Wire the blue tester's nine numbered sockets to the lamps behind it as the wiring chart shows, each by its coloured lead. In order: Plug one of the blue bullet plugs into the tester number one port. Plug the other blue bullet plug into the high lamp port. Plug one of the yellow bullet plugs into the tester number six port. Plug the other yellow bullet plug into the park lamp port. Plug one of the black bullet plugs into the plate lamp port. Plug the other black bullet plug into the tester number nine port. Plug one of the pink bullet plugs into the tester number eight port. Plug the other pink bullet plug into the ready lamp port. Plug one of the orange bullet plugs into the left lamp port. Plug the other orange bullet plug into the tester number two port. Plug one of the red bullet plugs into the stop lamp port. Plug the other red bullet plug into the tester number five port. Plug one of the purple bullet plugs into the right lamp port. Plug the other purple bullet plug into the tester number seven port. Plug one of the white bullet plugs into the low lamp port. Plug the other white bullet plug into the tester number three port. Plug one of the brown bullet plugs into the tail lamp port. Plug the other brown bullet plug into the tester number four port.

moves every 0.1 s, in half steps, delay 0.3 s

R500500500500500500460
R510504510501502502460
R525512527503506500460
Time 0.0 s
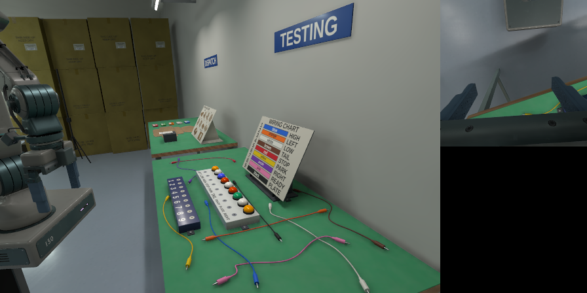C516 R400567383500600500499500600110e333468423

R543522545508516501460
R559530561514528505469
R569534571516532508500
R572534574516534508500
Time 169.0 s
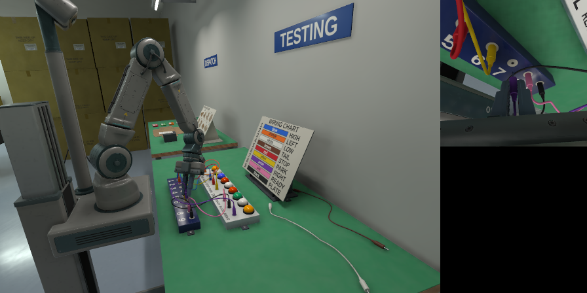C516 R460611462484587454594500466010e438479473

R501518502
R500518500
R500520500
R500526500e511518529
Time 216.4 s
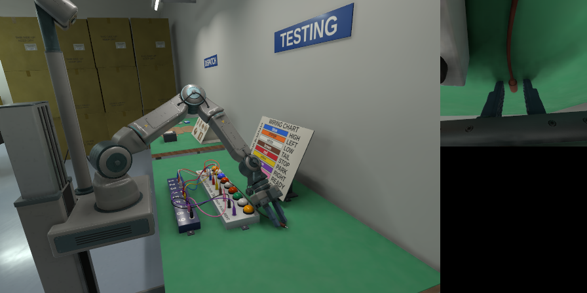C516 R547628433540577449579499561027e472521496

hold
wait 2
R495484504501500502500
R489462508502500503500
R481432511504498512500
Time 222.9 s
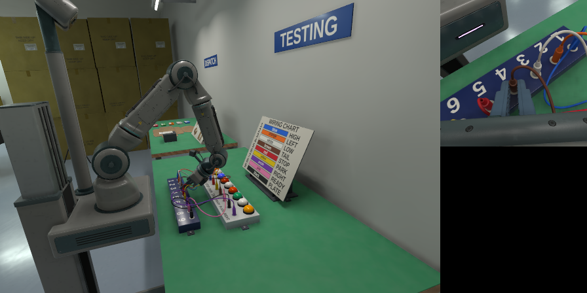C516 R451618495426565520527500596010e466498472

hold
hold
R508496497
R520484493
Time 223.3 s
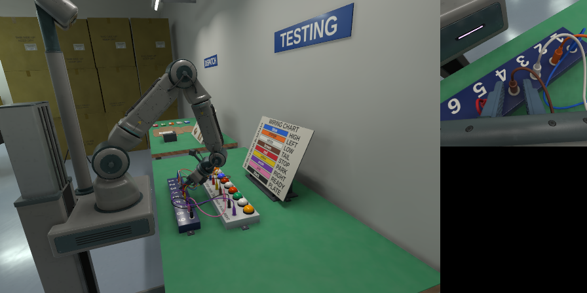C516 R451617495427565520527500596027e466497472

R535468490
R548452487
R554438485
R554430485
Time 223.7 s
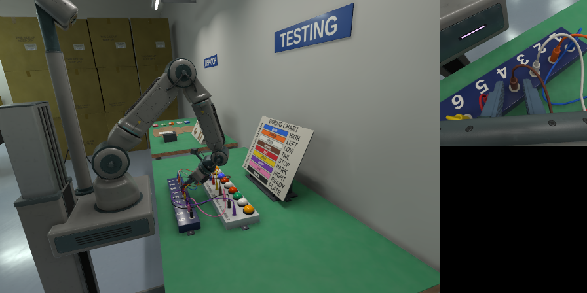C516 R456612494426565520527500596027e465495471

R548424487
R541418488
R533412491
R528410491
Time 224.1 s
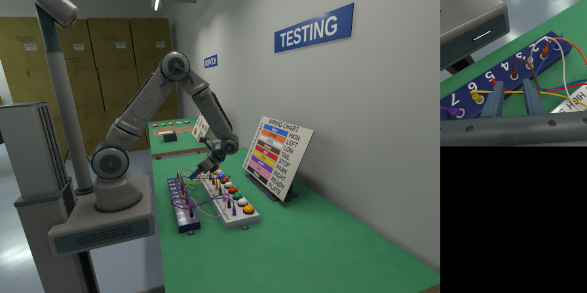C516 R467597491427565520527500596027e460490466

R525414494500500500540
R521422495501500502540
R516436495501500502540
R513450498498500501540
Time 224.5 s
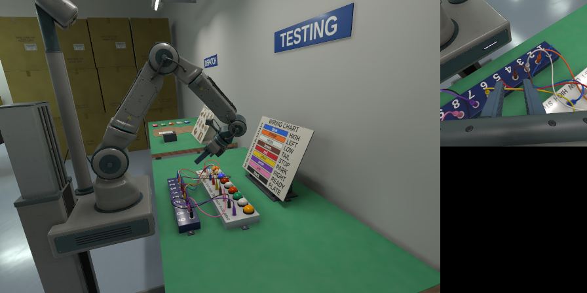C516 R473578489427565520527500596042e452483462

R507468500498500501540
R503486500501500502513
hold
R500502500500500500500
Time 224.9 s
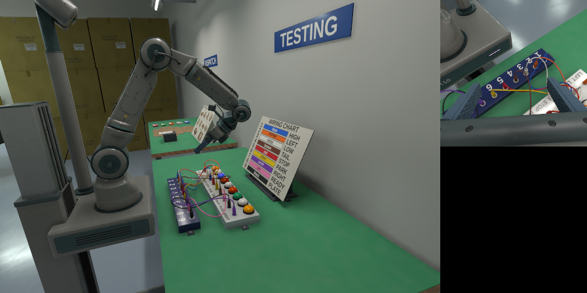C516 R475569489427565520527500596107e449481460

hold
hold
hold
hold
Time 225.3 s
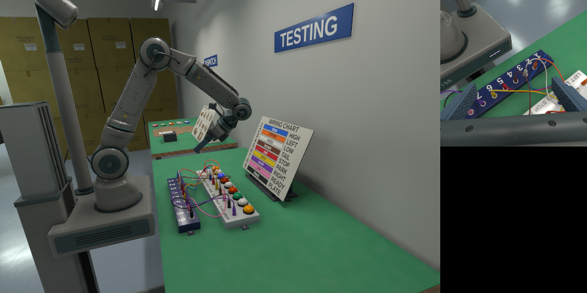C516 R475569489426565520527500596110e449481460

hold
hold
hold
hold
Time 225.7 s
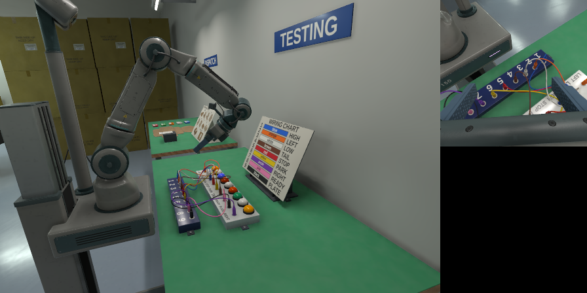C516 R475569489426565520527500596110e449481460

hold
hold
hold
hold
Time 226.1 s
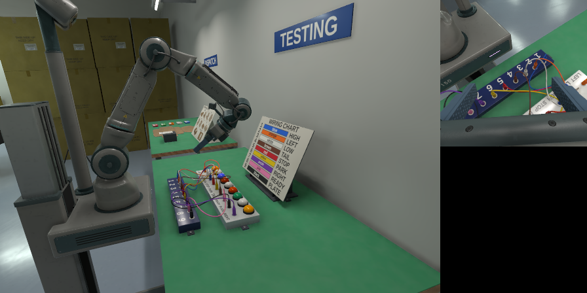C516 R475569489426565520527500596110e449481460

done
